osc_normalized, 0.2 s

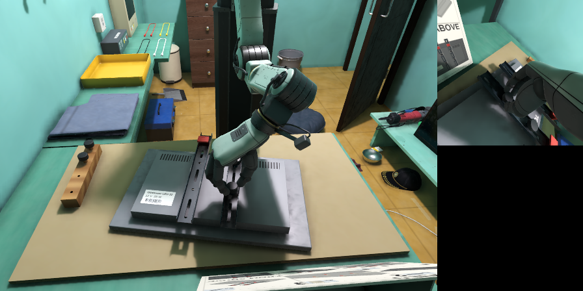R 669 79 104, 0 0 -100, 36 -93 0, 21, tips 13 36 148, 31 75 150, 7 78 150, -13 49 70. Base. Camera 1128 142 595, -76 -16 -62, -20 98 -1

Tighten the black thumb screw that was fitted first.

[0.000, 0.000, -0.001, -0.003, 0.002, 0.214, 0.41, 0.031, -0.041, 0.004, -0.004, 0.044, 0.001, 0.000, 0.020, 0.000, 0.000, -0.006, 0.037, 0.000, 0.000, 0.000]
